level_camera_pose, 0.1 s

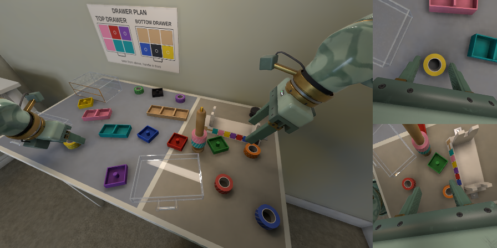R 168 257 243, -36 92 15, 41 1 91, 61. L -382 366 295, 2 91 42, 100 0 -6, 61. Base. Head 8 45. Camera 389, 0 70 71, 100 0 0
R542564311464592515541501591061 L405591324502591542600500494061 B500500500 E500500

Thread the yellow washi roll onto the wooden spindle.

L405592324502591542600500494061
